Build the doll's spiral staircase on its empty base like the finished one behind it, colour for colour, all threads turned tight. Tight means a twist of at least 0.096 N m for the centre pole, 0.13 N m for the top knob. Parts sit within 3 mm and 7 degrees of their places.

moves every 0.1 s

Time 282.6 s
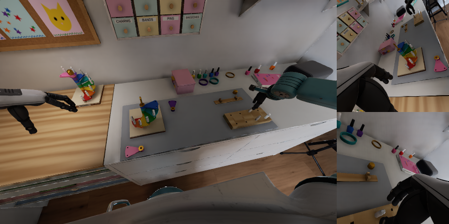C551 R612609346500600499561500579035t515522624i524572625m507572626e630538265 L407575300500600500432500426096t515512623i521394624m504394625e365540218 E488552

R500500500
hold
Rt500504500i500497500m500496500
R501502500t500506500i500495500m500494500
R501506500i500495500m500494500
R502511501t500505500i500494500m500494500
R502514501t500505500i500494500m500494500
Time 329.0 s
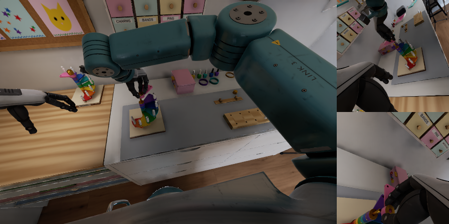C551 R471578334501600500540499592016t515529624i524558625m506561625e532522311 L407575300500600500432500426096t515512623i521394624m504394625e365540218 E488552

R493503502503500499500e492506498
R495502502502500499500
R497504501
R499505501501500500500t499508498i500498500e498509501
R500507500t499509498m500494497e501511502
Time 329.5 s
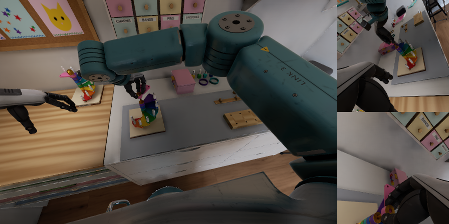C551 R468579336503600505540495592016t515529624i524558625m506561625e529525310 L407575300500600500432500426096t515512623i521394624m504394625e365540218 E488552

R501508500t500510498m500493497e501511502
R500508500
R500506500
R500504500
hold
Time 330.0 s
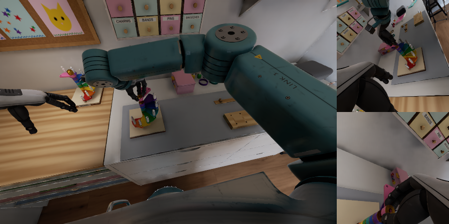C551 R468583336502600505540494592015t514530624i524558625m506561625e530529311 L407575300500600500432500426096t515512623i521394624m504394625e365540218 E488552

hold
hold
R500502500499500501500
R501504500499500502500
R501507500499501503500
R501508500498501504500
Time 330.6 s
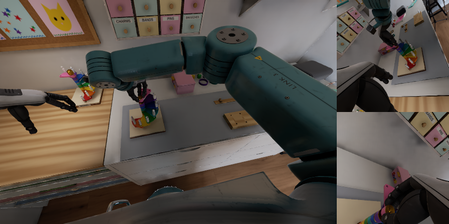C551 R468585336500600504540496591015t514530624i524558625m506561625e531530311 L407575300500600500432500426096t515512623i521394624m504394625e365540218 E488552

R500508500
R500506500500501501500
hold
R500501500
hold
hold
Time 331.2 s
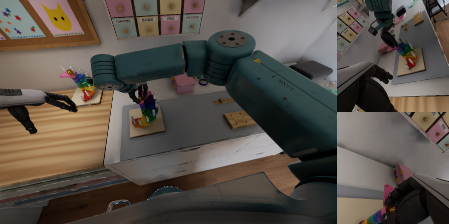C551 R468587336497600503542498591015t514530624i524558625m506561625e532532312 L407575300500600500432500426096t515512623i521394624m504394625e365540218 E488552

R500501500500498500500
R500501500500495500500
R500501500500494500500
R500501500500495500500
hold
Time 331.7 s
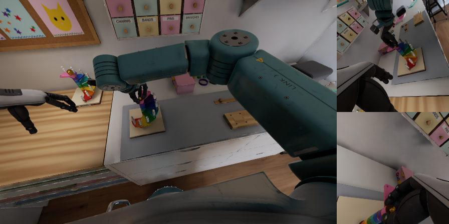C551 R468588336497600503536498593015t515530624i524558625m506561625e533532312 L407575300500600500432500426096t515512623i521394624m504394625e365540218 E488552

hold
hold
Rt500505499i500499500m500496499
R500500500t500499500i500499500m500499500
R500499500i500501500m500501500
R500497500t500499500i500502500m500502500
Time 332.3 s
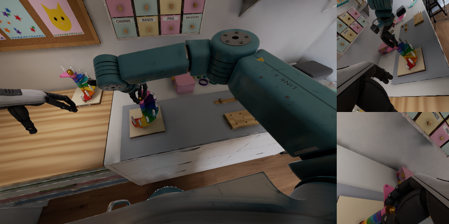C551 R468587336497600503535498594018t514528625i524559626m507562626e534531312 L407575300500600500432500426096t515512623i521394624m504394625e365540218 E488552

R500492500t500498500i500503500m500502500
R502486500t500497500i500504500m500503500
R510483500t500492500i500511500m500508500
R521482500t501495500
R537485500500502499500e533482506
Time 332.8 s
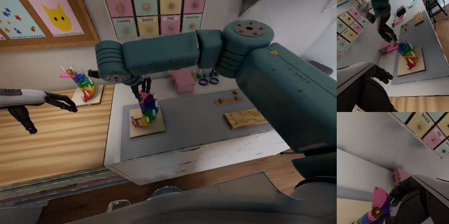C551 R475579336497600503535498594034t515522625i524570626m507570626e538528314 L407575300500600500432500426096t515512623i521394624m504394625e365540218 E488552

R548490500499503499500t501500500e543477505
R554495500499504500500e547476502
R557498499499504500500e551481500
R557500499499504499500e552490497
R557501500499505499500e552498495
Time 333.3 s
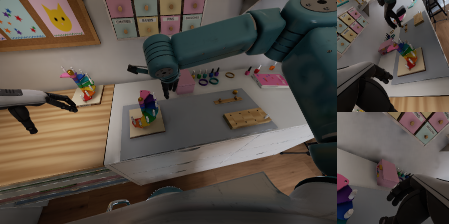C551 R504578335498600502541499591034t515522625i524571626m507571626e564518315 L407576300500600500432500426096t515512623i521394624m504394625e365540218 E488552

R557502501499506499500e551501492
R557502500500506499500e549502488
R556503499500506499500e551502484
R556504500499506499500e551504480
R556504501499506499500
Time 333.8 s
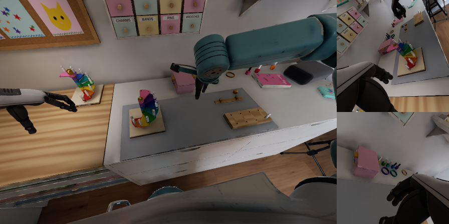C551 R535578335498600502551499586034t515522625i524571626m507571626e592519307 L407575300500600500432500426096t515512623i521394624m504394625e365540218 E488552

R556505500499506499500
R557507499499506499500
R556507500499506499500
R556508500500506499500e538513463
R556508500500506499500e535513460
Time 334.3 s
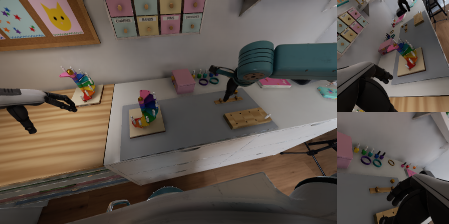C551 R565583335499600501560499580034t515522625i524571626m507571626e616526290 L407575300500600500432500426096t515512623i521394624m504394625e365540218 E488552

R556509500500506500500e531516460
R555510500499506500500e527518458
R555511500499506499500
R555512500500506499500
R555514500500505500500
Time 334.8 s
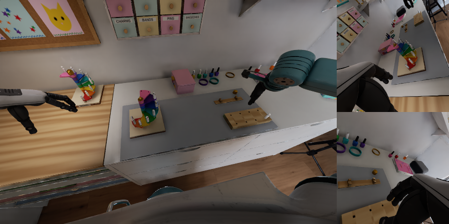C551 R594589336499600500568500573034t515522625i524571626m507571626e629535268 L407575300500600500432500426096t515512623i521394624m504394625e365540218 E488552

R554516500500504500500
R553518500500504499500
R550520500500504499500
R544520500500504499500
R537521500
